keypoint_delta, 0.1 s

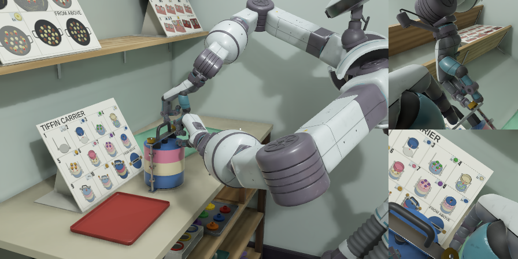R -64 437 1498, 0 100 -2, -94 1 35, 9, tips 21 37 153, 24 80 154, 9 53 88. L -48 454 1391, -52 55 65, 19 82 -54, 3, tips 21 -41 153, 24 -75 155, 9 -54 93. Base. Camera 635, 0 29 96, 100 -1 0

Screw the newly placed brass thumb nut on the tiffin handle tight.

R500500497485500497514500507t502512497i502488497m500500497 L499506500504514491497488509t502516503i499500500m499500500 B500500500
